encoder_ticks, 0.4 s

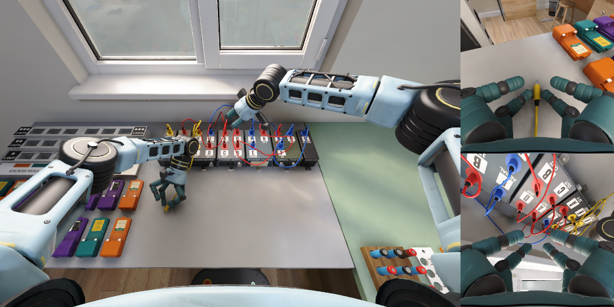R joints 95 25 -104 82 88 -49 -73, 605 -23 200, 37 34 -87, -67 74 1, 33, tips 19 -24 109, 19 25 109, -19 17 131, -19 -17 131. L joints 71 16 -118 52 111 -109 -76, 358 227 32, -79 32 -53, 38 93 0, 32, tips 19 24 109, 19 -24 109, -19 -15 131, -19 15 131. Torso joints 724. Base. Head 0 53. Camera 129 1 636, 60 0 -80, 0 -100 0
3132,2337,860,2985,3049,1485,1221,33,19,-24,109,19,25,109,-19,17,131,-19,-17,131,2860,2231,700,2645,3309,812,1186,32,19,24,109,19,-24,109,-19,-15,131,-19,15,131,724,0,0,2048,2048,2651

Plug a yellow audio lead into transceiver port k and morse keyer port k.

3132,2337,860,2983,3049,1485,1220,32,19,-24,109,19,24,109,-19,17,131,-19,-17,131,2848,2220,700,2621,3303,814,1175,32,19,24,109,19,-24,109,-19,-15,131,-19,15,131,724,0,0,2048,2049,2651
